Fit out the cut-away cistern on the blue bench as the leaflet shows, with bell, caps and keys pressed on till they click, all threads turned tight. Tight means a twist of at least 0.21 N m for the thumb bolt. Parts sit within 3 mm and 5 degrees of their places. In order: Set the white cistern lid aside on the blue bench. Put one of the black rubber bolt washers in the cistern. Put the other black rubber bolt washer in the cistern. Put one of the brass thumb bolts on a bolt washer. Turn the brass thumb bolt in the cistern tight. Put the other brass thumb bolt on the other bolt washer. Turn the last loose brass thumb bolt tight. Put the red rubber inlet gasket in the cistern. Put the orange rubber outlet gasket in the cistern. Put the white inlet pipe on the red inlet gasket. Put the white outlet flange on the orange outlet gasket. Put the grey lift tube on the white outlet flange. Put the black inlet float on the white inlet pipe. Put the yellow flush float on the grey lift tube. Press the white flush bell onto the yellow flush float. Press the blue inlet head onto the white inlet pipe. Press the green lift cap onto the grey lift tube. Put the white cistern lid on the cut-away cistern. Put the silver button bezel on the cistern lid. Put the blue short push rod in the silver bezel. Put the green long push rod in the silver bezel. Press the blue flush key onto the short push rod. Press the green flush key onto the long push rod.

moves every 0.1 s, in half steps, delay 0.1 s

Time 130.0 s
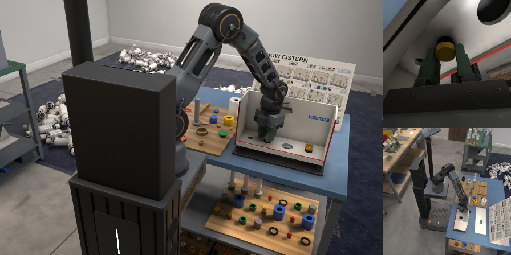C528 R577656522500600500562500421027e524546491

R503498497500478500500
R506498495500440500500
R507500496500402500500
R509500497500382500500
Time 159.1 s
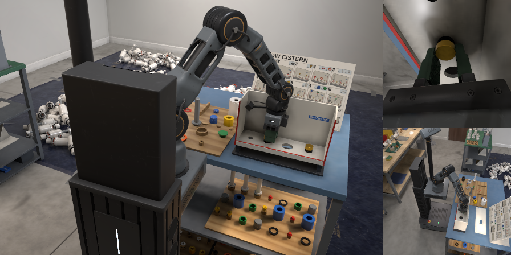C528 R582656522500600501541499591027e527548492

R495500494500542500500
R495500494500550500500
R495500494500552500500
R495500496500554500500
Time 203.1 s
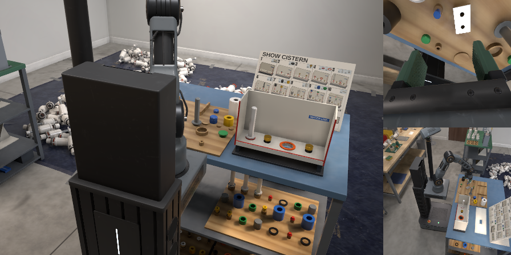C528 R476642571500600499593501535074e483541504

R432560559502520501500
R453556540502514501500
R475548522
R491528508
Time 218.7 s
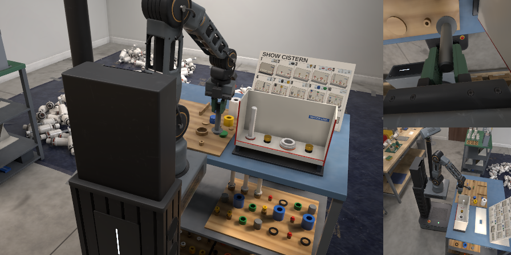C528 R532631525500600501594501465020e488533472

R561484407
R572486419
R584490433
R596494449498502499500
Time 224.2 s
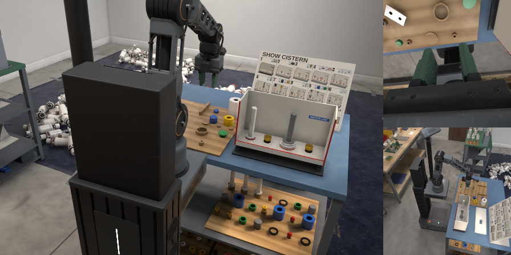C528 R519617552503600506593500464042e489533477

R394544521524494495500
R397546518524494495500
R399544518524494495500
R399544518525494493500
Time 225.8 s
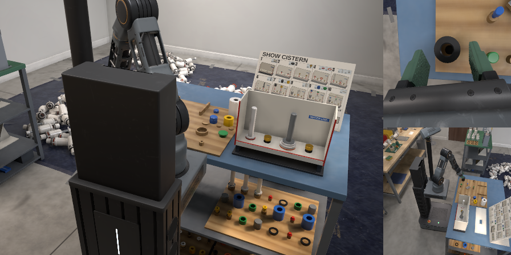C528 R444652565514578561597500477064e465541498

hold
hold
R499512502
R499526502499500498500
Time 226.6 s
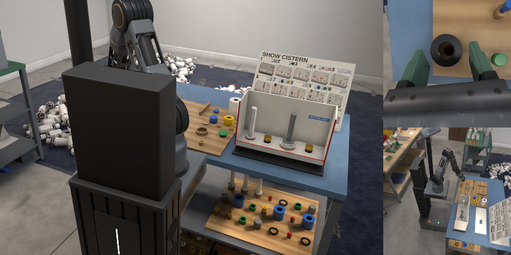C528 R444660566515578560597499477064e461545503

R501516498
hold
hold
R500500500500500500475
hold
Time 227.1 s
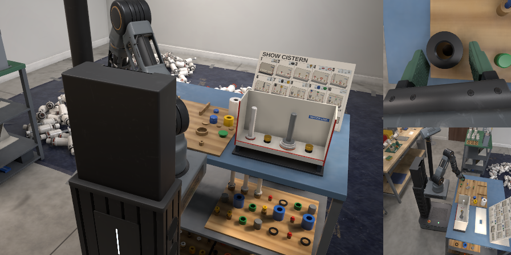C528 R444663566515578560597499477064e459547506

hold
hold
hold
hold
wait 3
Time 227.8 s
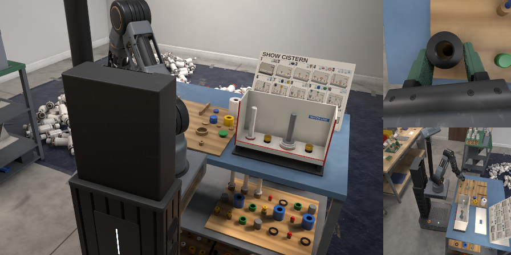C528 R444663566515578560597499477048e459547506

hold
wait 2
R500476500
R500450500
R501420498
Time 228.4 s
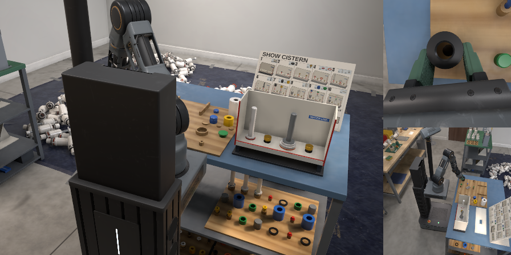C528 R444661566515578560597499477047e460546505

R504402499
R521394500500498500500
R542402498500494500500
R570422496500488500500
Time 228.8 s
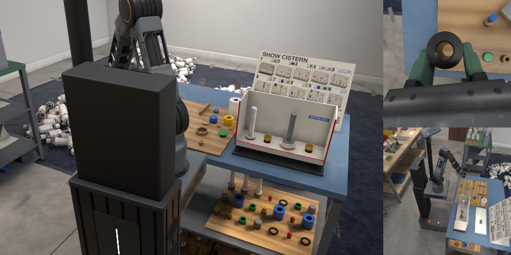C528 R445642565514578560598500478047e471538491

R592444494500484500500
R602460493500482500500
R602468493501484498500
R581476495501488498500
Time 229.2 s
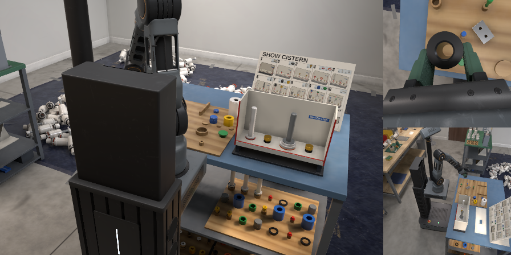C528 R463629564506579562599501489047e484533475

R557484496501490498500
R545488497498492499500
R543486496498492499500
R542486498500492500500
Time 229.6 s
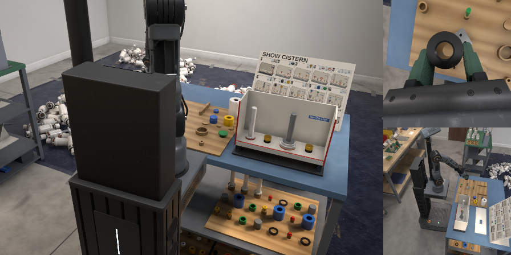C528 R477625563502578562600500496047e487533467

R544486498501492498500
R545488497501492498500
R543488496500492500500
R542488498500492500500
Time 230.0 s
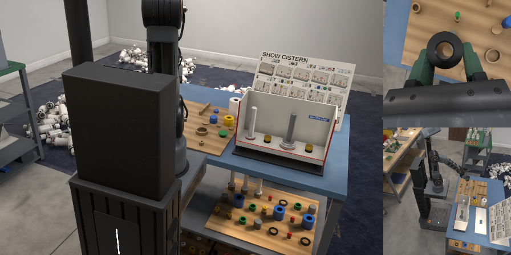C528 R486622563499578562600500502047e486533463

R547486497500492500500
R567480491500488500500
R588472484500484500500
R599468477500482500500
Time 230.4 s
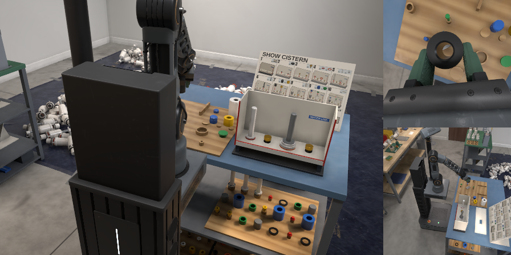C528 R497619562495578562600500508047e485533461

R598470471501482498500
R597470460501482498500
R595470453500482500500
R594470449498482499500
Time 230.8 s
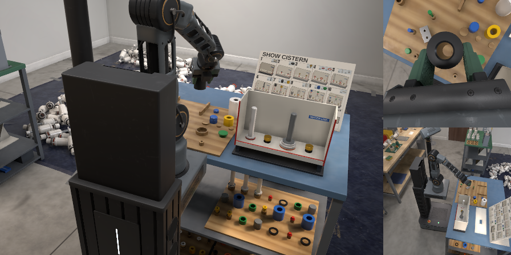C528 R517612556486578562598500521047e482533463

R593470446498482499500
R594470444498482499500
R594470444498482499500
R594472444498482499500
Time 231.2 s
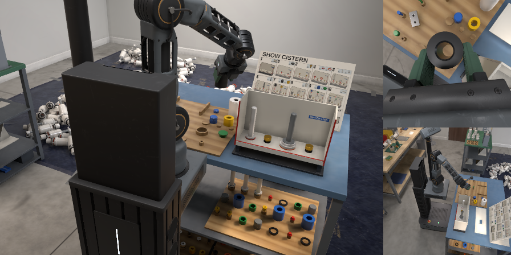C528 R537605545479577560594500533047e485533469

R591476446498482499500
R589492447498480499500
R584512450498480499500
R561542462498486499500
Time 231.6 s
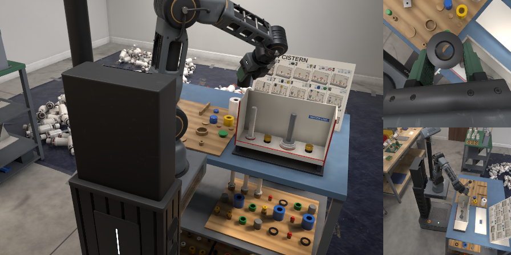C528 R556600533471578556589500546047e496534474

R538562476
R517564491
R505554497
R500532500
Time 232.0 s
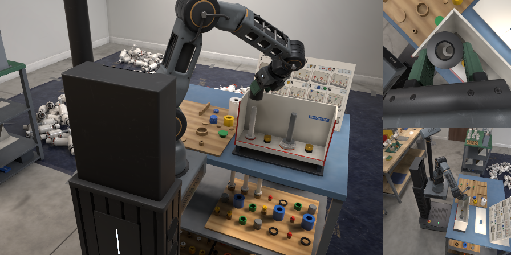C528 R566610528468578554586500551047e508536477

hold
hold
hold
R498514499
R498526499
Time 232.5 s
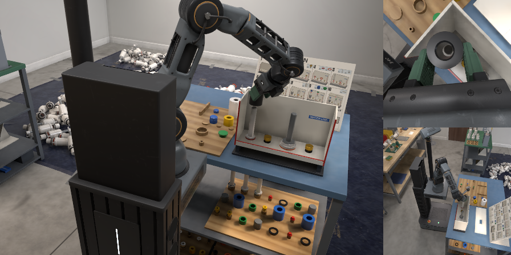C528 R566615528468578554586500551047e510537477

R498528499
R501522498
R501524498
R500532500
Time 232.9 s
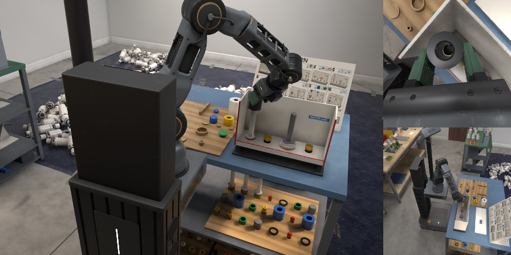C528 R565620527468578554586500551047e512537478

R500542500
R500552500
R502556501
R500556500
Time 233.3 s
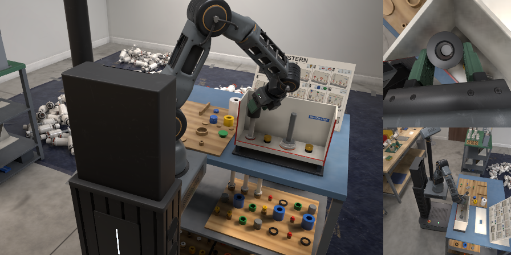C528 R565628527468578554586500551047e516539479

R500556500
R500556500
R500554500
R500548500
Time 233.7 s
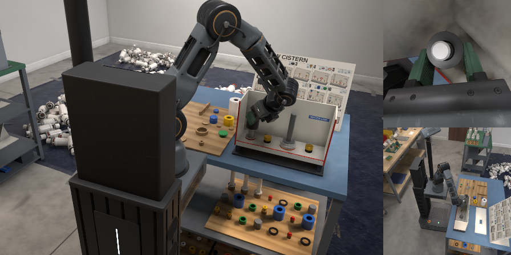C528 R566640527468578554586500551047e523543481

R500536500
R500524500
R500512500
hold
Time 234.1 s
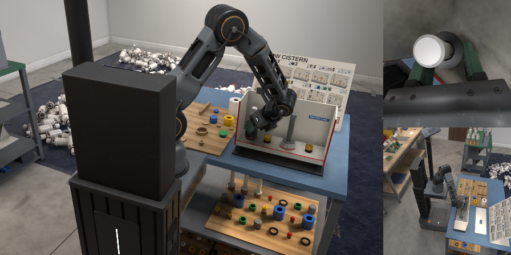C528 R566648527468578554586500551047e528546483

hold
R500500500500500500510
R500496500500500500509
R498478499
R498452499
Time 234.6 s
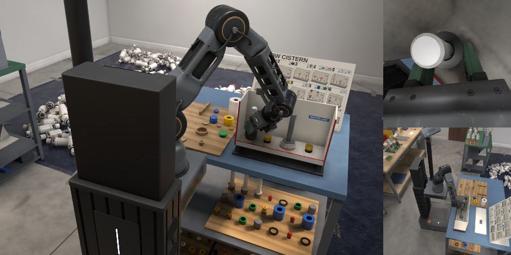C528 R566648527468578554586500551047e528546483

R500422500
R502400501
R502388501
R501388504
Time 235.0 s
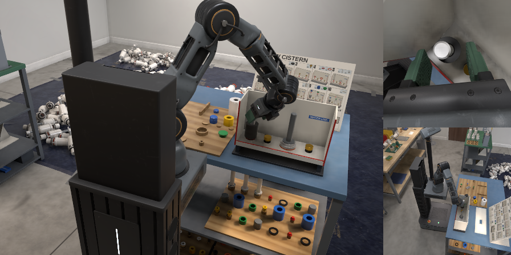C528 R566634527468578554586500551056e519541480

R500402521500496500500
R501416538500490500500
R501442546499478502500
R503466547499466502500
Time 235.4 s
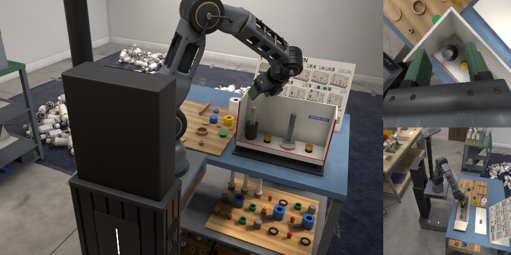C528 R566613531467578553584499554056e510537478

R503484553500460500500
R503492559502462501500
R502496563502462501500
R502502563500462500500
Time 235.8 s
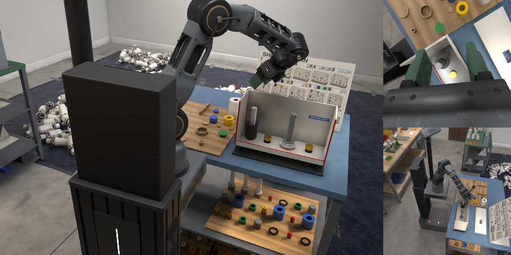C528 R566608542455578542568500573056e517541485

R500506563500462500500
R497512560502462501504
R492520556502462501500
R487528557500462500500
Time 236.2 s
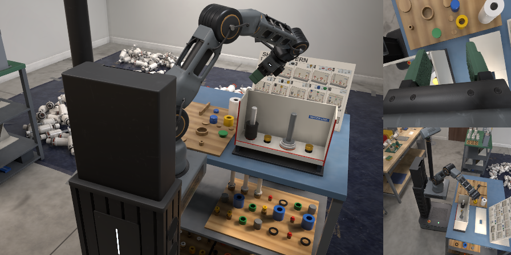C528 R566609555445578528545500589056e525548495

R477544558500464500500
R468562557500464500500
R458578552500462500500
R455588547500462500500
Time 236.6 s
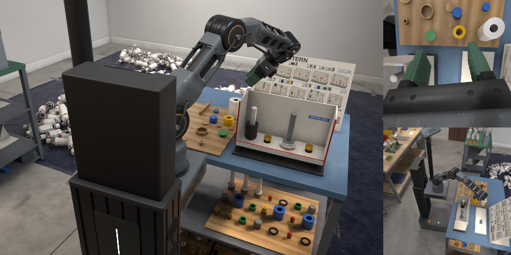C528 R561618567439578512519500598060e530558507

R458594536500464500500
R464600529500468500500
R475604522502480501500
R483604516
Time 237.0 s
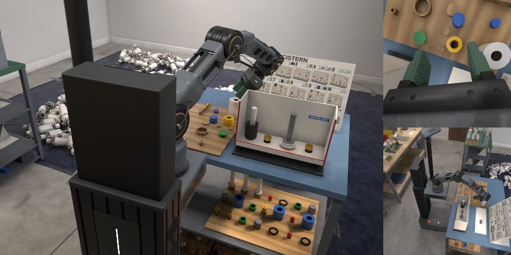C528 R553637575438578495492500600060e530568519

R491586508
R497560503
R500532500
R500510500
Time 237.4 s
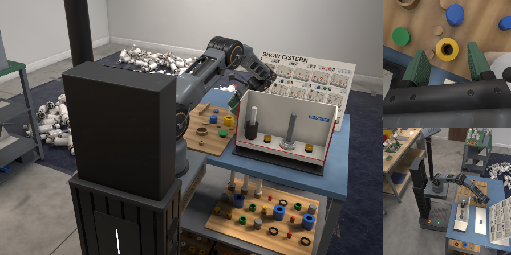C528 R550655577438578493489500599060e532577523

hold
hold
hold
R501512498
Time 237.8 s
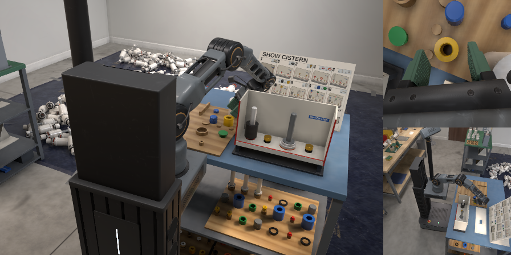C528 R550657577438578494489500599060e532578523

R499524496499500498500
R499536496
R499540498
R500538500
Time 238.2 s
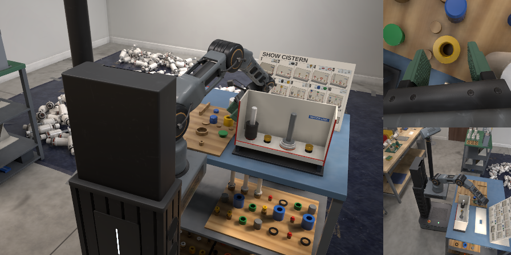C528 R550662577439579493489500599060e533579524

R500530500
R500518500
hold
hold
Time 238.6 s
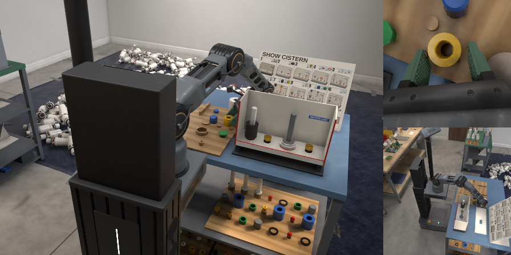C528 R550667577439579493489500599060e534583525

R500498500500500500475
hold
hold
hold
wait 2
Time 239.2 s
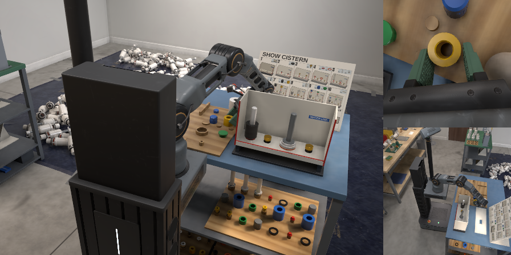C528 R550667577439579493489500599044e534583525

hold
hold
R500480500500500500490
R503458497
R518432489500508500500
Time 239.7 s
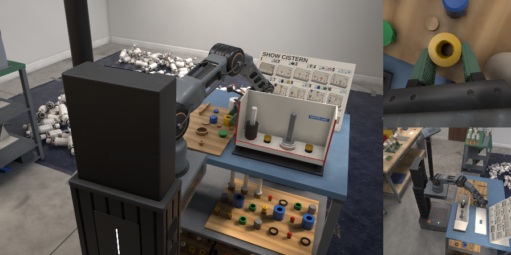C528 R550666577439579493489500599043e534582525

R536420477499518502500
R549414469499526502500
R551416467500528500500
R551416467500526500500
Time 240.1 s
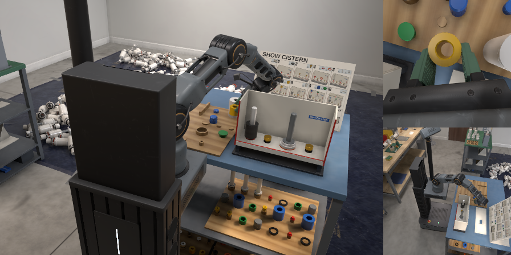C528 R556650573438578500501500600043e534573518

R553416468500526500500
R554414466500528500500
R553416468500528500500
R554416466500528500500
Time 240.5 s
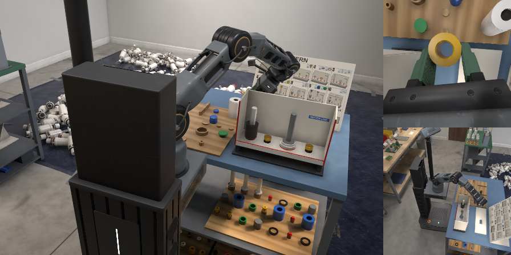C528 R568633566439579513520500598043e536565509

R554418464499528502500
R552422457499528502500
R550430450500530500500
R546444443500532500500
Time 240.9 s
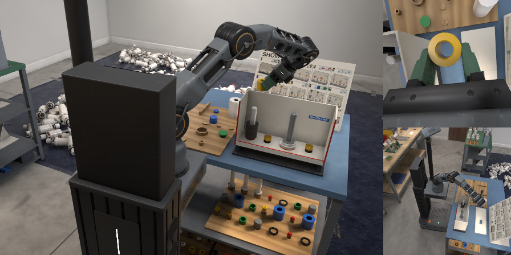C528 R579616558443578525540501592043e537560501

R538462440500534500500
R531478436500534500500
R526486433500534500500
R525492428500536500500
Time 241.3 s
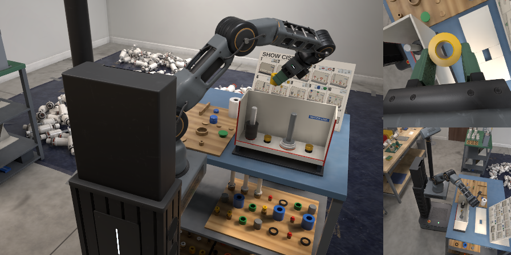C528 R587607546451578538561500579043e536554492

R526498424500536500500
R525500424500536500500
R523502423498534499500
R521508429498534499500
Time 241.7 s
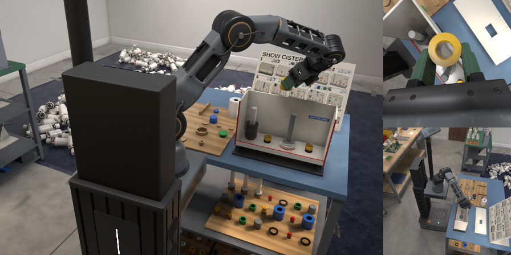C528 R593606530462578550580500561043e532549482

R520516439500532500500
R517532451500524500500
R511548462500514500500
R506552479498506499500
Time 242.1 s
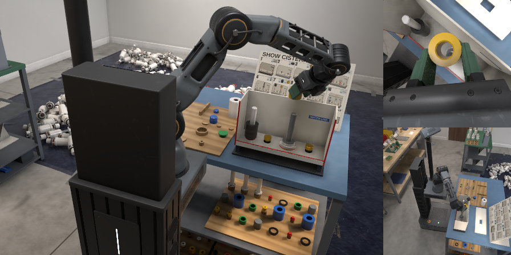C528 R597609517474578557591500541043e530546476

R502544492
R501526498
R500510500500500500500
hold
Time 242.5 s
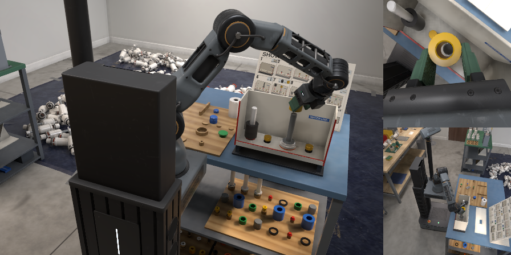C528 R598618514476578557592500539043e532548475

hold
R499512502
R498522501
R499526502
R499524502
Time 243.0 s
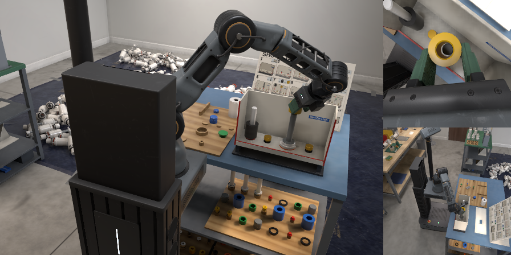C528 R598621514476578557592500539043e532548476

R500532500
R500542500
R500552500
R499560502
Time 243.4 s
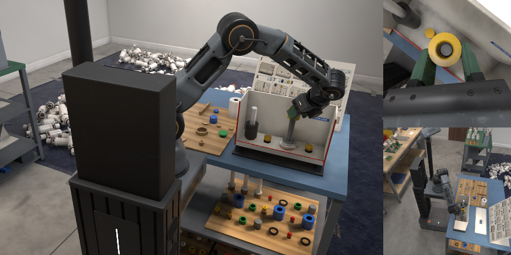C528 R598627514476578557592500539043e535550476

R500562500
R500562500
R500558500
R500552500
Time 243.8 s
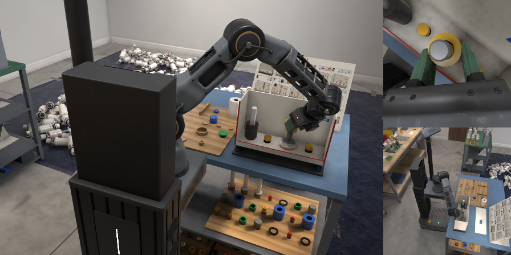C528 R598640514475578557592501539043e540554477

R500540500
R500526500
R500512500
R500504500
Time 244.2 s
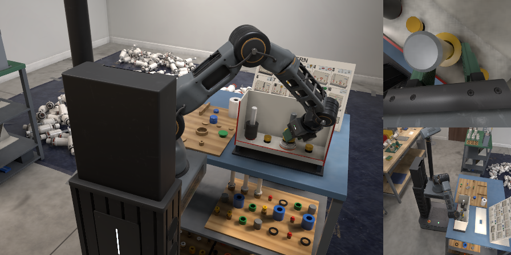C528 R598649514475578557592500539043e543558477

hold
hold
R500500500500500500510
hold
hold
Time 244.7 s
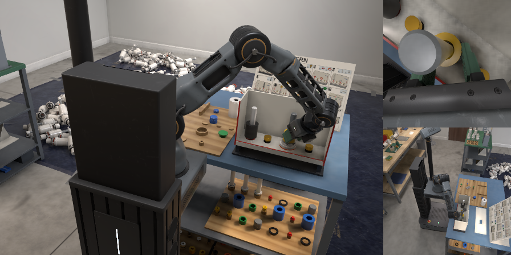C528 R598649514476578557592500539044e543558477

hold
R500488500
R500468500
R500440500
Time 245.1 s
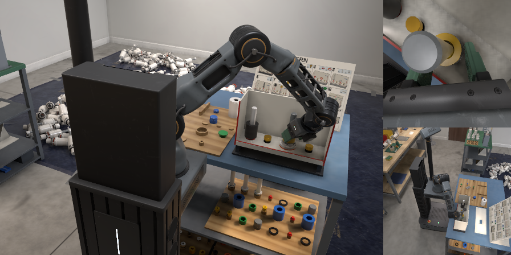C528 R598648514476578557592500539053e543558477

R500412500
R500396500
R499390502
R497396512500500500500
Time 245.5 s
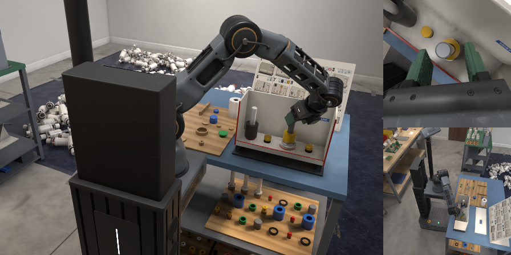C528 R598629514476579557592500539053e536551476

R495400530498500499500
R490418555492500498500
R484448581485500494500
R484476597479502492500
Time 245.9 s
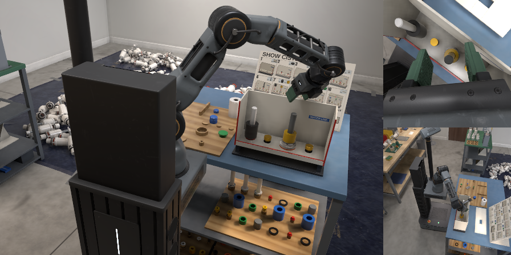C528 R596610522477581554592500539053e529546478

R482492603479502492500
R482500605479502492500
R482502605482502491500
R480506603482502491500
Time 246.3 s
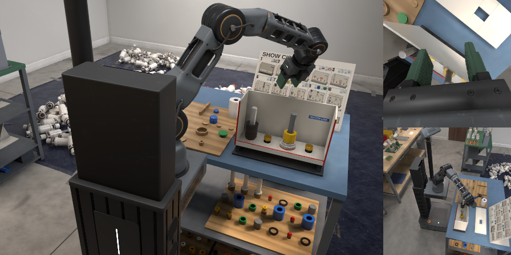C528 R592609544483590541593501537053e526546487

R474512601480502490500
R467524597479502492522
R459534590481502492500
R453546582483502493500
